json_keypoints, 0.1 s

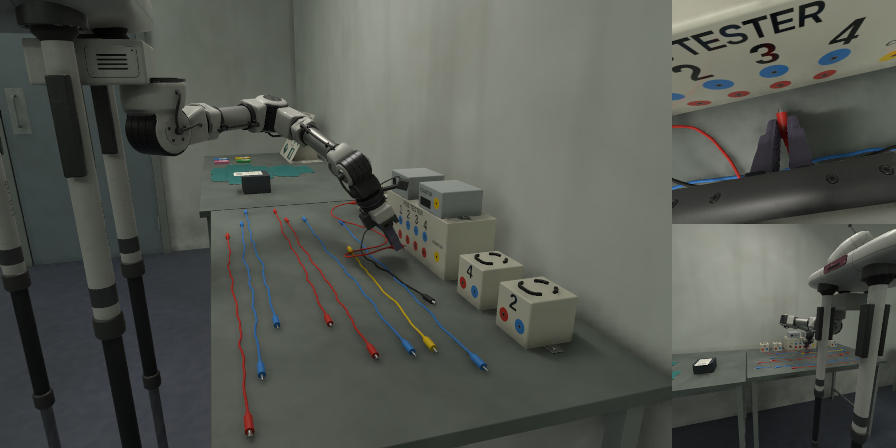R 767 -73 861, 48 0 -88, 0 -100 0, 10. Base. Camera 349 -1072 1239, 25 93 -29, 97 -26 -1
{"arm": {"points": [709.8, -72.6, 965.8, 767.5, -57.7, 860.5, 767.4, -88.0, 860.6]}, "base": [0.0, 0.0, 0.000]}

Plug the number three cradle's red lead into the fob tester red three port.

{"arm": {"points": [722.5, -76.6, 966.8, 780.4, -66.9, 861.7, 780.4, -86.9, 861.7]}, "base": [-0.1, 0.0, 0.000]}
